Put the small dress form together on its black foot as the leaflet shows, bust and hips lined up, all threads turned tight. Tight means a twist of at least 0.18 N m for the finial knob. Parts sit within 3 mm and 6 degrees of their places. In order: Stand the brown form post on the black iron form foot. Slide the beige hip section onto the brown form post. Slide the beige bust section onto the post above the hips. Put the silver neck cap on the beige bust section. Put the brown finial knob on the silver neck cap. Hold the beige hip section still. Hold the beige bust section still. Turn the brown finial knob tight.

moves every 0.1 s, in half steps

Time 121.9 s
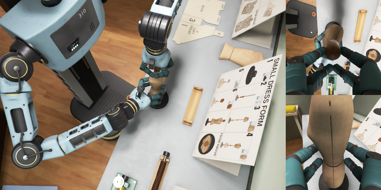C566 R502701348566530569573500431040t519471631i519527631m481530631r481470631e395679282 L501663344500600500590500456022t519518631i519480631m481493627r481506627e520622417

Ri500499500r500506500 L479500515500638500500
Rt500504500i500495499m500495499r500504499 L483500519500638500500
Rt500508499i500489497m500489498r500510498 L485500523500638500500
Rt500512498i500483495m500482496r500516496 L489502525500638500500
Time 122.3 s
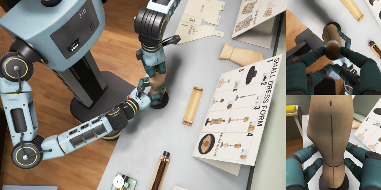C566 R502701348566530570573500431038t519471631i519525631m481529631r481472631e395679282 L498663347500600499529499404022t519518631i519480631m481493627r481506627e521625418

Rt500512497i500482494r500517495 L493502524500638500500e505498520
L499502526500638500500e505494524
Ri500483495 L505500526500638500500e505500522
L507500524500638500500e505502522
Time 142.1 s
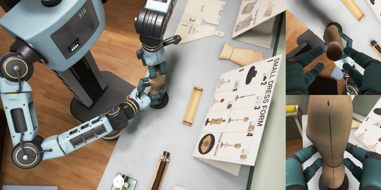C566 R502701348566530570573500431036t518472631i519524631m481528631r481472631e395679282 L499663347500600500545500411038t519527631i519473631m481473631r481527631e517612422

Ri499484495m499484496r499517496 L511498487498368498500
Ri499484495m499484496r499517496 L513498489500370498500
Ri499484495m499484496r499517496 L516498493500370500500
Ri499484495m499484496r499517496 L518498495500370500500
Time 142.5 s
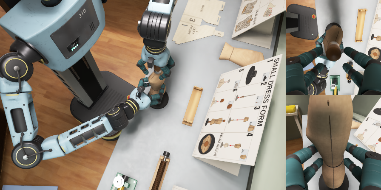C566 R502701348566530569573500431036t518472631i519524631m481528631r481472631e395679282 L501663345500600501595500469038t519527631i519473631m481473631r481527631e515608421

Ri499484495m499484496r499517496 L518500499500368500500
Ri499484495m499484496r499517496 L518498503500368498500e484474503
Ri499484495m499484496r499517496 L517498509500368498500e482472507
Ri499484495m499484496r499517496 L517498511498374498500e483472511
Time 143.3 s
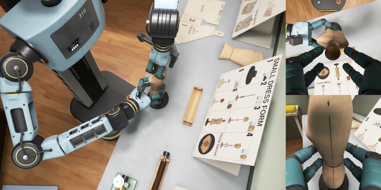C566 R502701348566530570573500431036t518472631i519524631m481528631r481472631e395679282 L506663347500600500560500580038t519527631i519473631m481473631r481527631e510600423

Ri499484495m499484496r498517496
Ri498484495m498484496r498517496
Ri498484495m498484496r498517496
Ri498484495m498484496r498517496
Ri498484495m498484496r498517496
Rt501511498i498484495m498484496r498517496 L498500502
Ri498484495m498484496r498517496
Ri498484495m498484496r498517496
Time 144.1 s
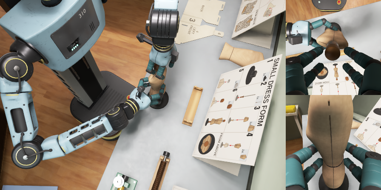C566 R502701348566530569573500431036t519472631i519524631m481528631r481472631e395679282 L506663347500600500557500582038t519527631i519473631m481473631r481527631e510600423

Ri498484495m498484496r498517496
Ri498484495m498484496r498517496
Ri499484495m499484496r498517496
Ri499484495m499484496r499517496
Ri499484495m499484496r499517496 Lt500489500i500512500m500512500r500488500
Ri499484495m499484496r499517496
Ri499484495m499484496r499517496 L498500502498500500500t500489500i500511500m500512500r500489500
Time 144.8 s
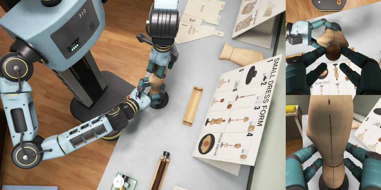C566 R502701348566530569573500431036t519472631i519524631m481528631r481472631e395679282 L506663347500600500557500582024t519520631i519479632m481481631r481519631e510600423

Ri499484495m499484496r499517496 Lt500500499i500504498m500503498r500498498
Ri499484495m499484496r499517496 L498500502498512500500t500497498i500510496m500505497r500495497
Ri499484495m499484496r499517496 L496500498500534500500t500493496i500516493m500510495r500490495
Ri499484495m499484495r499517495 L492500494500566500500i500515494
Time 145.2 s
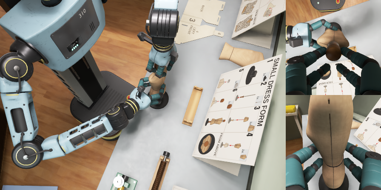C566 R502701348566530569573500431037t519471631i519524631m481528631r481472631e395679282 L506663347500600499563500578023t519520630i519480631m481487629r481514629e511601423

Ri499484495m499484495r499517495 L486500493500598500500t499489497i500517494m500510496r500490496
L482498493500622500500m500506498r500494498
L480498495500632500500m500503499
L478500499500636500500t500490497
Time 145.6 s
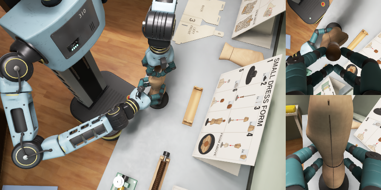C566 R502701348566530569573500431037t519472631i519524631m481528630r481472631e395679282 L503663345500600500599500514022t518519630i519481631m481493626r481507626e513605422

L478500503500636500500e512520495
L478500507500636500500
L481500511500636500500
L483498515500636500500
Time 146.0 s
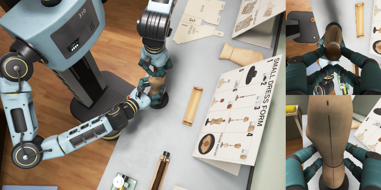C566 R502701348566530569573500431037t519471631i519524631m481528630r481472631e395679282 L500663346500600500578500437022t519519630i519481631m481493627r481507626e515608421

L485500519500636500500
L489500521500636500500
L491500523500636500500
L497500522500636500500e515522515
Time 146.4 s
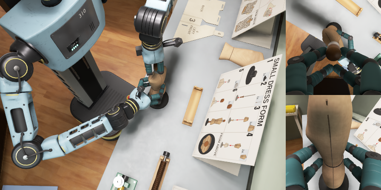C566 R502701348566530569573500431037t519471631i519524631m481528630r481472631e395679282 L498663349500600500508500400022t519519630i519481631m481493627r481507626e518613423

L501500524500636500500
L505500522500636500500
L507500522500636500500
L513500517500636500500
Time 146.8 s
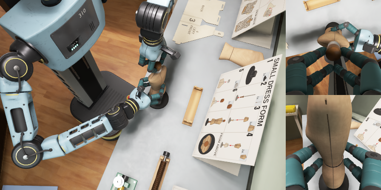C566 R502701348566530569573500431037t519471631i519524631m481528630r481472631e395679282 L499663353500600499432500426022t519519630i519481631m481493627r481507626e521617425

L515500515500636500500
L517500511500636500500e508522506
L518500507500636498500e506518504
L518500501500636498500e506520500
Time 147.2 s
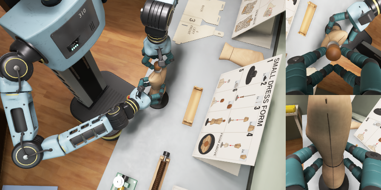C566 R502701349566530569573500431037t519471631i519524631m481528630r481472631e395679282 L503663354500600499400500499022t519519630i519481631m481493627r481507626e523622427

L518500497500636498500e504518492
L518500493502636500500
L516500491500636500500
L513500489500624500500
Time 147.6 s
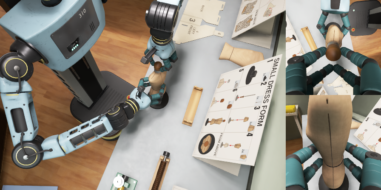C566 R502701348566530569573500431037t519471631i519524631m481528630r481472631e395679282 L506663353500600500430500572022t519519630i519481631m481493627r481507626e523625426

L509500489500604498500
L504500494500572498500
hold
L498500500500514500500
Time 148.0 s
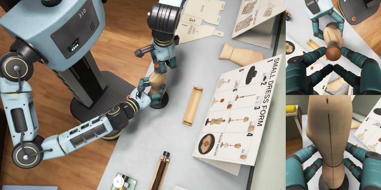C566 R502701348566530569573500431037t519471631i519524631m481528630r481472631e395679282 L507663351500600500464500593022t519519630i519481631m481493627r481507626e523627424

hold
hold
hold
L500498500t500495499i499509498m500501500r500499500
L500498500500496500500t500501500i500501500m500499500r500499500
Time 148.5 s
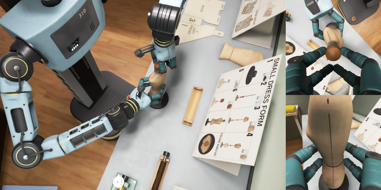C566 R502701348566530569573500431037t519472631i519524631m481528630r481472631e395679282 L507663351500600500464500593023t519519631i519480631m481493627r481507627e523627424

L498498504500478500500t500502500i500498500m500498500r500502500
L494498508500452500500t500504500i500496500m500496500r500504500
L491498513500418500500t500508500i500492500m500488502r500513502e499486510
L487498515500390500500i500492499m500485503r500515503e499484514
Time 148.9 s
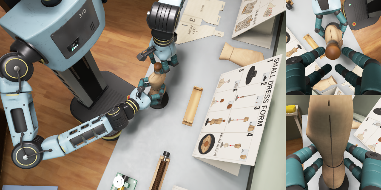C566 R502701348566530569573500431036t519472631i519524631m481528630r481472631e395679282 L506663352500600500436500577034t519525631i519475631m481487628r481513628e523626424

L483500513500374500500t500504500i500496499m500485503r500515503e497480512
L481500511500366500500r500510502
L478500507500364500500i500501500m500494501r500507501
L478498505500364500500m500496501r500504501
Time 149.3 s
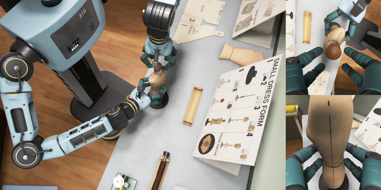C566 R502701348566530569573500431036t519472631i519524631m481528630r481472631e395679282 L503663354500600500400500508039t519528631i519472631m481475630r481525630e523623426

L478498499500366500500
L480498497500366500500e492476496
Rt499511497m500484496 L481498491500366500500e490472493
L481498489500364500500e487472491
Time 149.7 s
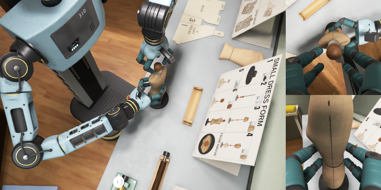C566 R502701348566530569573500431036t519472631i519524631m481528630r481472631e395679282 L500663353500600500425500434039t519528631i519473631m481473631r481527631e521619426

L485498485500364500500e487474487
L489500485500364500500e487476487
L495500482500364500500e487476485
L497500482500366500500e485476485
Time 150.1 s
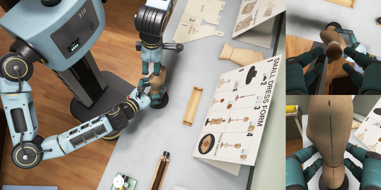C566 R502701348566530570573500431036t518472631i519524631m481528630r481472631e395679282 L498663350500600501497501400039t519528631i519473631m481473631r481527631e519614423

L501498482498366500500
L505498482498366500500
L509498485500364500500
L513498487500364500500
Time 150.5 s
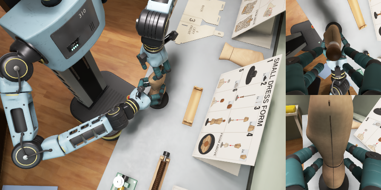C566 R502701348566530569573500431036t518472631i519524631m481528630r481472631e395679282 L500663346499600500570500429038t519528631i519473631m481473631r481527631e517611421

L516498491500364500500
L518498493500366498500e484474497
L518500499500366500500e482472501
L518500501500366500500
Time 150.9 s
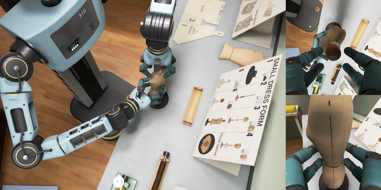C566 R502701348566530570573500431036t518472631i519524631m481528630r481472631e395679282 L503663345500600500600500502038t519527631i519473631m481473631r481527631e514606421

L518500507500364500500
L519498509500368500500
L515498511500388500500
L509498512500414500500
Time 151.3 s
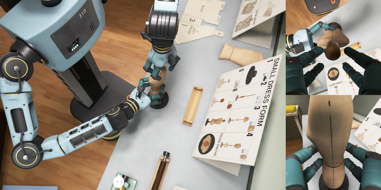C566 R502701348566530570573500431036t518472631i519524631m481528630r481472631e395679282 L506663346500600500573500569038t519527631i519473631m481473631r481527631e511602422

L504498508500448500500
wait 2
L498500502
hold
Lt500495500i500505500m500505500r500495500
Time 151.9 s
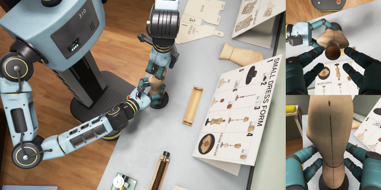C566 R502701348566530570573500431036t518472631i519524631m481528630r481472631e395679282 L506663347500600500560500580038t519527631i519473631m481473631r481527631e511601423

Lt500489500i500512500m500511500r500489500
L496500500500500498500t500489500m500511500r500489500
Lt500489500i500511500m500511500r500489500
Lt500496498i500509497m500507497r500493497
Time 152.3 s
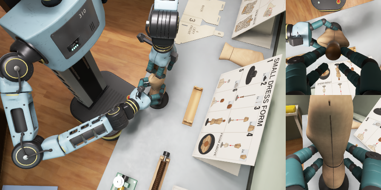C566 R502701348566530569573500431036t518472631i519524631m481528630r481472631e395679282 L506663346500600500560500580024t519519631i519479632m481483631r481517631e511601423

L498500502t500484492i500528486m500523488r500477488
L498500502500504500500t500473484i500543471m500535475r500465475
L496500500500522500500t500470483i500544468m500534474r500466474
L494498498500546500500t500468482i500546467m500530477r500470477
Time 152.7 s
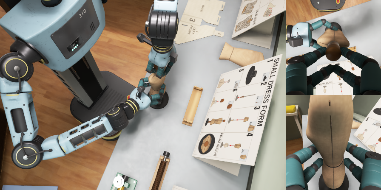C566 R502701348566530570573500431036t518472631i519524631m481528630r481472631e395679282 L506663346500600500563500577020t519518630i519482631m481495625r481505625e511601423

L488498495500578500500
L484498493500606500500i500546466m500529478r500471478
L482498495502622500500
L480498497500628500500e511520489
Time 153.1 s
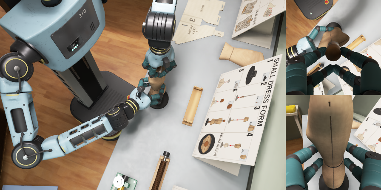C566 R502701348566530570573500431036t518472631i519524631m481528630r481472631e395679282 L504663345501600500595499532020t519518630i519482631m481495625r481505625e513605421

L478498501500630500500
L478498505500630500500
L478498509500630500500
L481498513502630500500
